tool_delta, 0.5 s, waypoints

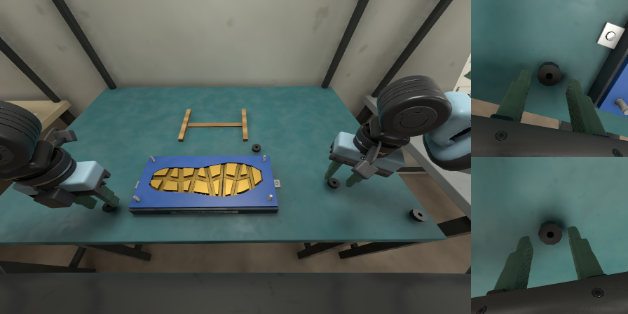R 266 349 208, 1 100 -1, -90 1 44, 40. L -309 348 144, 0 100 -1, 100 0 10, 41. Base. Head 0 52. Camera 389, 0 78 62, 100 0 0

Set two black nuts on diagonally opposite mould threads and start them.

R499501524500500499500 L502500523500501502501 B500500500
